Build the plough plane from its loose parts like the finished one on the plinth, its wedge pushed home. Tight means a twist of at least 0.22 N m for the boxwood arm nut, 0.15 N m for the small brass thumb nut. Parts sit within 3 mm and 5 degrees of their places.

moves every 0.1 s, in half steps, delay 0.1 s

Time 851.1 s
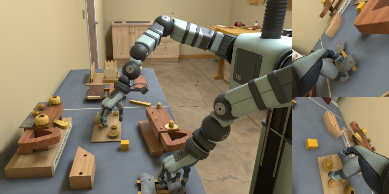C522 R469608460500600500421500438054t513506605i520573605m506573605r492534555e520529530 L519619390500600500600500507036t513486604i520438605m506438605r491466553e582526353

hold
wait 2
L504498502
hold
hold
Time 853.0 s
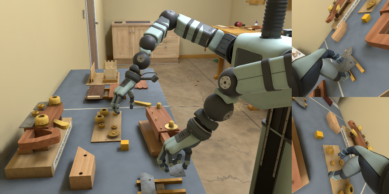C522 R480601478500600500423500436054t513506605i520573605m506573605r492534555e528524550 L519603391500600500600500507036t513486604i520438606m506438605r491465552e589522352

R551470585500496498500 L491458556498496498500
R551470587 L485470575498496498500t501496500
R553468587500498500500 L482480589498496500500e427458576
R553468587502498500500 L482486595496494500500e422464587
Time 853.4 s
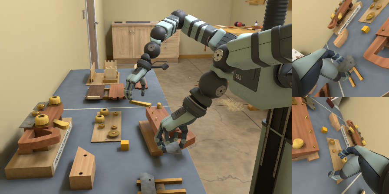C522 R491595496500600499424500435054t513505605i520573605m506573605r492534555e542526570 L517594402501600499600499509036t513486604i520438606m506438605r491465552e582512361

R553468585502496500500 L482488599
R551468581 L482488599498496498500
R548470573 L482490597498494498500
R542476561502498498500 L480494597498494500500
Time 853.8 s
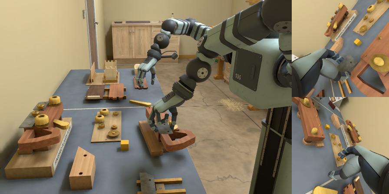C522 R503588514499600499426499433054t513505605i520573605m506573605r492534555e560537585 L513591423502600497599498513036t513486605i520438606m506438605r491465552e567504382

R529482544 L480496597498494500500
R516488525502498500500 L480498597
R509494511 L482498595498496500500e470514596
L482498595498494498500
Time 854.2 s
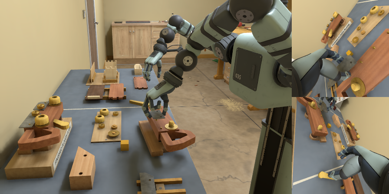C522 R509585524500600499427499432054t513505605i520573605m506573605r492534555e567548589 L508591445503600496599497517036t513486605i520438606m506438605r491465552e559503404

L482502593
R502498498 L485506585498496500500
L490512565
L493516546500498500500e487534545
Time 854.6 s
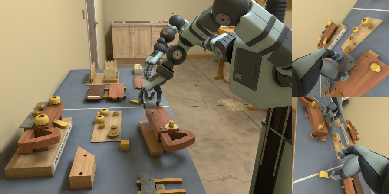C522 R509584525500600500427500432054t513505605i520573605m506573605r492534555e567548590 L505592465505600494598496521036t513486605i520438606m506438605r491465552e555507425

L497516522e483532519
L500512506e488522507
Le494512504
hold
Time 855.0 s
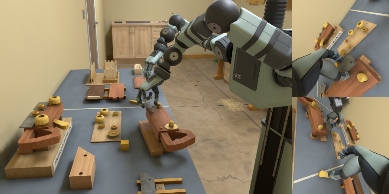C522 R509584525500600500427500432054t513505605i520573605m506573605r492534555e567548589 L503595472506600494597496522036t513486605i520438606m506438605r491465552e553512431

hold
hold
hold
hold
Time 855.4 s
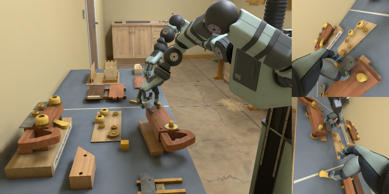C522 R509584525500600500427500432054t513505605i520573605m506573605r492534555e567548589 L503595472506600494598496522036t513486605i520438606m506438605r491465552e552513431

hold
hold
hold
R504498496 L504498496
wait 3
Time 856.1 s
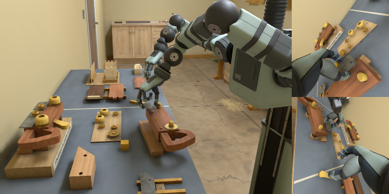C522 R509584524500600500427500432054t513505605i520573605m506573605r492534555e567548589 L504595471506600494598496522036t513486605i520438606m506438605r491465552e552513430

L502504500t499496500
L504510500502502500500
L504512500504502498500
L502512500
L502508498
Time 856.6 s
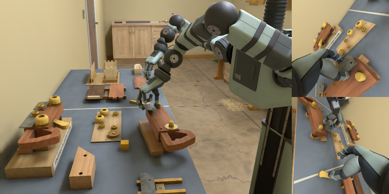C522 R509584524500600500427500432054t513505605i520573605m506573605r492534555e567548589 L504597472506600495598495521036t512487605i520438606m506438605r491465552e552514429

L502504498
L504504498
L504506500
L502506498
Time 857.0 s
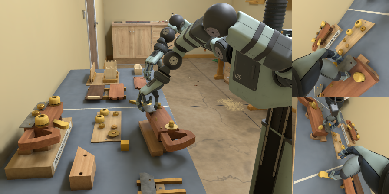C522 R509584524500600500427500432054t513505605i520573605m506573605r492534555e567548589 L504599472506600496598495521036t512487605i520438606m506438605r491465552e551515430

L502504498
hold
hold
Lt501498500m500501500
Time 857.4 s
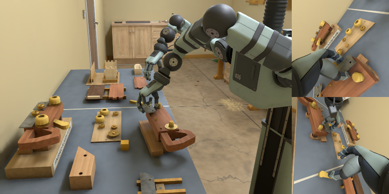C522 R509584524500600500427500432054t513505605i520573605m506573605r492534555e567548589 L504600472506600496598495521036t512486605i520438606m506438605r491465552e551515430

Lt500499500i500501500
Lt500501500i500499500m500499500
R502498496 L502498498502498500500
R497502488 Lt500501500i500499500m500499500
R489506477 L504496498500498500500t500502500i500498500m500499500
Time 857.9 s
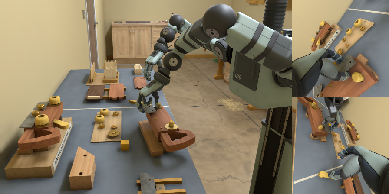C522 R509584524500600500427500432054t513505605i520573605m506573605r492534555e567548589 L504600472507600496598494521037t512487605i520437606m506437605r491465552e551515430

R478510461500502500500 L504490498t500504500i500495500m500496500r500500501
R470516442 L502480496t501500500i500498500m500498500r500501502
R458522427500504500500e436436460 L501468486t500502500i500496500m500496500r500501503
R453524417 L502460472t500503500i500496500m500495500
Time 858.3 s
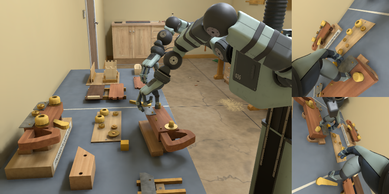C522 R505587517500600500427500432054t513505605i520573605m506573605r492534555e561538586 L504598472507600496597494522043t512489605i520434606m506434605r491466553e551514430

R451526413498502500500 L503466448502502502500
R451526413498504502500 L503476424502504502500
R451526415 L502488404502506502500
R451524415500504502500 L503496394502506502500e510494398
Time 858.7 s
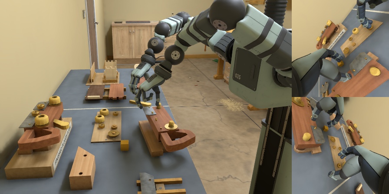C522 R493593499501600500425500434054t513505605i520573605m506573605r492534555e544526572 L503591462506600497598495521049t512492605i520430606m506430605r491466555e553508419

R453524415 L503502390500504502500e514502397
R453524415498504500500 L503504392500504502500e520506399
R451524417 L503506394502506502500
R453524419 L503508394502506502500
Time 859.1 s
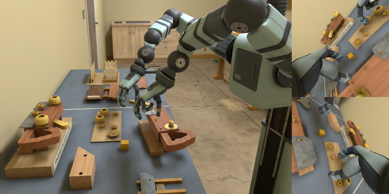C522 R482599481501600500423500436054t513505605i520573605m506573605r492534555e530523554 L503591439504600497599497517050t512492605i520430606m506429605r491466555e557508396

R457526423500502502500 L503512394502506502500
R462524430500504502500 L503516394502504502500
R473522448 L502524398502504502500
R482518467 L502534402500504502500e541546420
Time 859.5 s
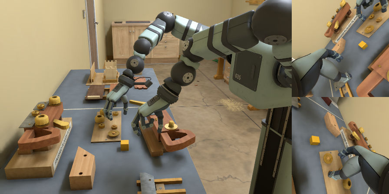C522 R472605464500600500422500438054t513505605i520573605m506573605r492534555e522526535 L502594416502600499599498513050t512492605i520430606m506429605r491466555e566511376

R491514485 L502540410500504502500
R498508498 L501544418500504502500
L502538438502504502500
L503532458
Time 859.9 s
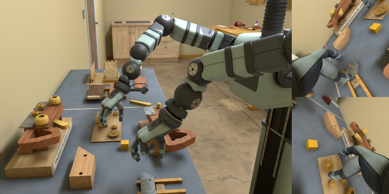C522 R469608459500600500422500438054t513505605i520573605m506573605r492534555e520528529 L502602396500600499600500509050t512492605i520430606m506429605r491466555e574521361

L501520478
L500512494
hold
hold
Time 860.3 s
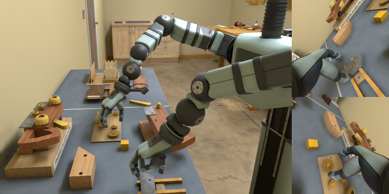C522 R469608460500600500422500438054t513505605i520573605m506573605r492534555e520528530 L502608389500600500600500509050t512492605i520430606m506429605r491466555e577525357

hold
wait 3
R502498504 L502498504
L502498506
hold
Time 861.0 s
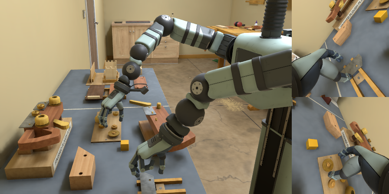C522 R469608460500600500422500438054t513505605i520573605m506573605r492534555e520528530 L501608390500600500600500509050t512492605i520430606m506429605r491466555e576525357

hold
hold
R502510500
R502520498
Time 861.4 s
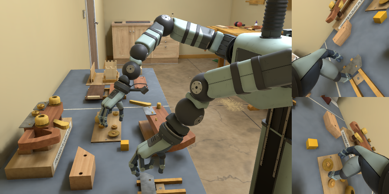C522 R469608460500600500422500438054t513505605i520573605m506573605r492534555e520528530 L501608390500600500600500509050t512492605i520430606m506429605r491466555e576525357

R504532498
R504538498
R504540498e492532496
R504532500
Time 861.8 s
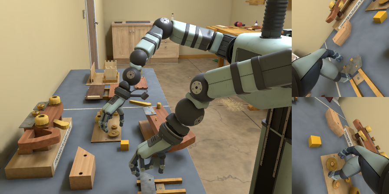C522 R469615460500600500422500438054t513505605i520573605m506573605r492534555e519532529 L501608390500600500600500509050t512492605i520430606m506429605r491466555e576525357

R502522502
R502514502
hold
hold
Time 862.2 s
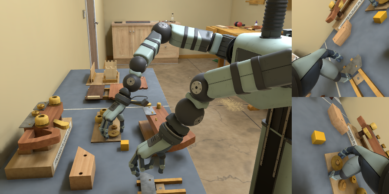C522 R469620459500600500422500438054t513505605i520573605m506573605r492534555e518536528 L501608390500600500600500509050t512492605i520430606m506429605r491466555e576525357

hold
hold
R502496500500502498500
R502492500t500502500i500498500m500498500
Rt500505500i500494500m500495500
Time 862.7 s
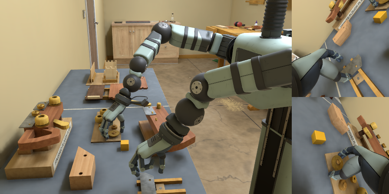C522 R469620459501600500421500439054t513506605i520573605m505573605r492534555e518536528 L501608390500600500600500509050t512492605i520430606m506429605r491466555e576525357

Rt500508500m500492500
Rt500509500i500495500m500495500
R502496500500498500500t500504500i500495500m500495500
Rt500503500i500495500m500496500
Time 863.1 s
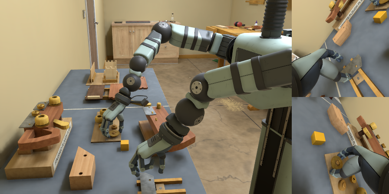C522 R470619459501600500421501439040t513513605i520566605m505566605r492534555e518535528 L501608390500600500600500509050t512492605i520430606m506429605r491466555e576525357

R500498502500498502500t500500499i501500500m500499500
Ri500501500r500500499
R502498502500498500500t500501500
Rt500503500i500499500m500499500
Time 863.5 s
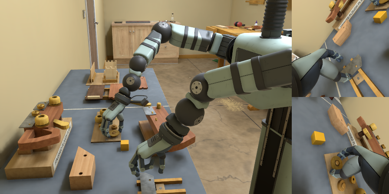C522 R469619459500600500422500437040t513512604i520566605m505565605r492534555e518535528 L501608390500600500600500509050t512492605i520430606m506429605r491466555e576525357

Rr500500499
Ri500499500
hold
hold
R502490502
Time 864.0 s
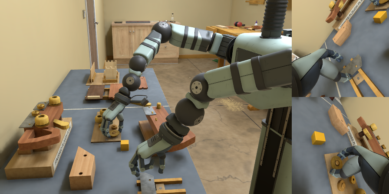C522 R469619459500600500422500437040t513513604i520566605m505565606r492534554e518535528 L501608390500600500600500509050t512492605i520430606m506429605r491466555e576525357

R504478502
R508458504
R516444507
R531434514
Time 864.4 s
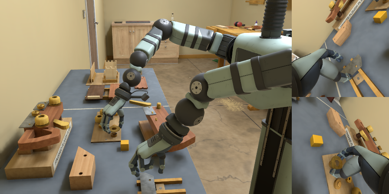C522 R470613460500600500422500437040t513513604i520566605m505565606r492534554e519532529 L501608390500600500600500509050t512492605i520430606m506429605r491466555e576525357

R547432523500502500500
R562434530500504500500
R572440535e529464550
R580450539500502500500e529472552
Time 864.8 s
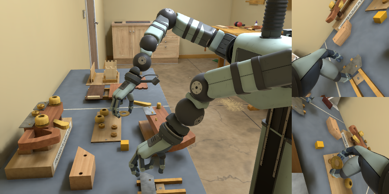C522 R481599464500600500421500438040t513513604i520566605m505565606r492534554e524522537 L501608390500600500600500509050t512492605i520430606m506429605r491466555e576525357

R586462541500504500500e531474548
R590476540e529478542
R588488540500502498500e528484538
R580496537500502498500e524488532
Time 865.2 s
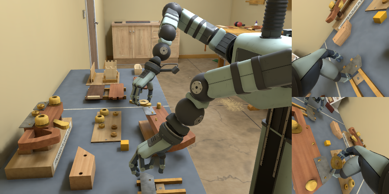C522 R499592472500600499420499440040t513513604i520566605m505565606r492534554e531516548 L502608390500600500600500509050t512492605i520430606m506429605r491466555e576525357

R570502534502504498500e519492523
R551504523
R531502514
R516502507500500500500
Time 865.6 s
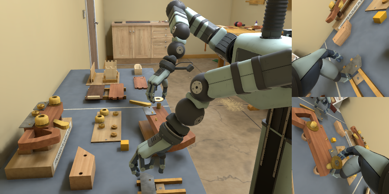C522 R512592478500600500419500442040t513513604i520566605m505565606r492534554e535514553 L502608390500600500600500509050t512492605i520430606m506429605r491466555e576525357

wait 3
L502498500
hold
hold
R502502500498500502500
R500506500
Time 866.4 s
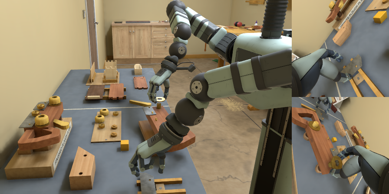C522 R513593479500600500419500442040t513513604i520566605m505565606r492534554e536514554 L501608390500600500600500509050t512492605i520430606m506429605r491466555e576525357

R500512500498500502500
R498516500496500504500
R500516500
R502512500498500502500
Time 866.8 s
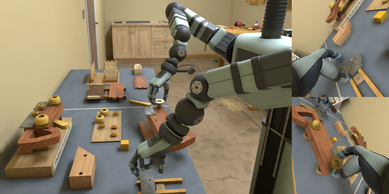C522 R513595478498600498419497442040t513513604i520566605m505565606r492534554e534516554 L501608390500600500600500509050t512492605i520430606m506429605r491466555e576525357

R502508500
R502504500
hold
R502500502i500498500m500499499
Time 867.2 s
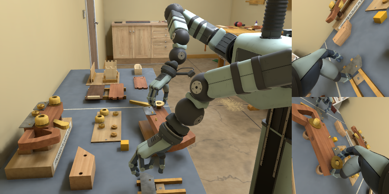C522 R513597478498600497419496442039t513513604i520566605m505565606r492534554e534518554 L501608390500600500600500509050t512492605i520430606m506429605r491466555e576525357

Ri500499500
hold
R502498500m500499500
R502496500494500502500
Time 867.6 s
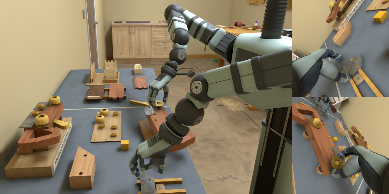C522 R512598479498600497419496442038t513513604i520565605m505564605r492534554e534518554 L501608390500600500600500509050t512492605i520430606m506429605r491466555e576525357

R502494502490500501500
R504494506488500501500
R504494506488500501500
R502498502492500499500
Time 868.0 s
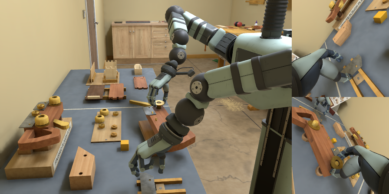C522 R512597479497600491419492442038t513513604i520565605m505564605r492534554e535520559 L501608390500600500600500509050t512492605i520430606m506429605r491466555e576525357

R502502500
R502504498
R502504498
hold
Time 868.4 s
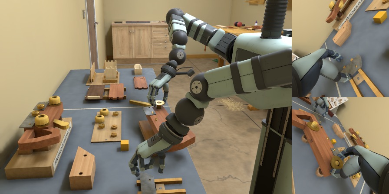C522 R513597479497599487419490442038t513513604i520565605m505564605r492534554e536523562 L501608390500600500600500509050t512492605i520430606m506429605r491466555e576525357

hold
hold
R502502502t500504500i500498500m500498500r500500499 L502506500500502500500
R502504500 L502518496500504500500
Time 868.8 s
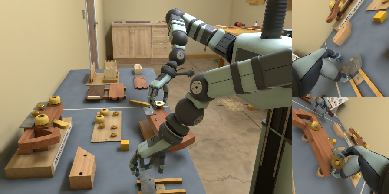C522 R513598479497599487419490442038t513514604i520565605m505564605r492534554e536523561 L501608390500600500600500509050t512492605i520430606m506429605r491466555e576525357

R502506500t500504500r500501498 L500530494498504500500
R502506500r500500499 L500538494498504500500
Rt500499500i499500500m500500499 L502536496500504500500
Rt500497500i500501500m500501500r500499501 L502530496
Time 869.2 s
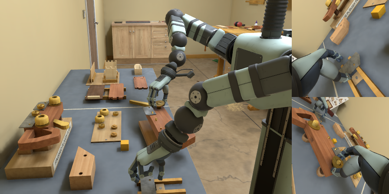C522 R512599479497599488419490442034t513517604i520564605m505563605r492534552e535524561 L501612389500600499600500506050t512492605i520430606m506429605r491466555e575528357

R504498500500498500500i500502500m500502500r500500501 L502520498
Rt500497500 L502512502i500501500m499502500
Ri500502500m500502500 L502506502t500496500i500505500m499505500
R502498502500498500500 Lt500493500i500508500m500509500
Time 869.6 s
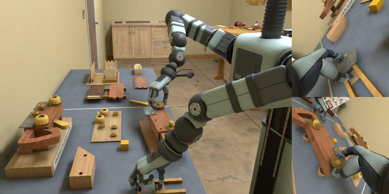C522 R513599479497599488419491442038t513514604i520565605m505565605r492534553e535524562 L501619389500600500600500505050t512492605i520430606m506430605r491466555e574531357

R502490502t500496500i500504500m500505500 L502498500500498502500t500490500i500505500m500505500
R498478500t500494500i500506500m500506500r500500501 Lt500496500i500505500m500505500
R488468501t500494500r500500502 L504498500500498500500t500500499i500502499m500501499
R470466504502498500500m500503500 Lt501497499i500504499m500503499r500500499
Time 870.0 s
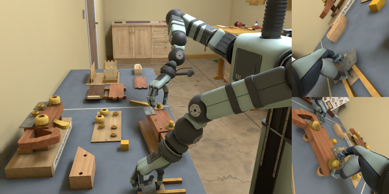C522 R512597479498599488420491441046t513510604i520569606m505569605r492534553e536523562 L501619389500600500600500506037t512486605i520436606m505436606r491466555e574531357

R445476509504496500500 Li500502499r500500498
R423490511504496500500r500500501 L500498502t501495500i500502500
R407506514504496500500 Lr500500498
R401514514506494498500e477522485 Lr500499498
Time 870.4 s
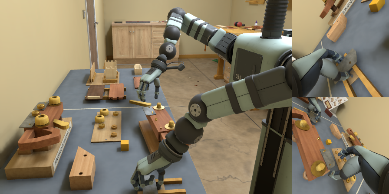C522 R501592480498599490421492439053t513506604i520572605m505572605r492534555e538523564 L501619389500600500600500506036t513486605i520437605m505437605r491466554e574531357

R399522514506494498500 Lt500496499
R399524514506494500500
R399526516506494502500
R399524514506494500500
